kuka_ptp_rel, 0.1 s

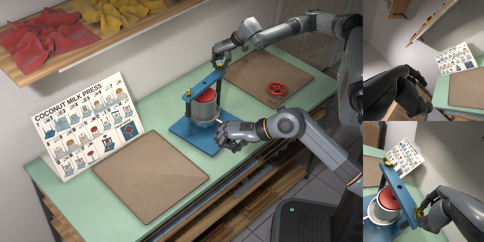R joints 31 60 -37 120 37 -75 57, 589 -212 1057, 2 3 -100, 100 -3 2, 5, tips 16 31 123, 25 60 124, 6 45 64, -14 43 56. L joints -24 71 39 137 61 -62 33, 489 398 1232, 34 0 -94, -94 0 -34, 24, tips 17 -18 124, 26 -74 125, 6 -44 75, -13 -40 66. Torso joints 753. Base. Camera 430 1316 2236, 15 -70 -70, -98 -21 0

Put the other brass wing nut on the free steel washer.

R: PTP_REL {A1 0.32, A2 -0.66, A3 -0.60, A4 -0.10, A5 -1.47, A6 -1.80, A7 3.06}
R: GRIP(0.0)
L: PTP_REL {A1 -0.04, A2 -0.03, A3 -0.09, A4 0.05, A5 -0.13, A6 0.05, A7 0.05}
L: GRIP(24.5)
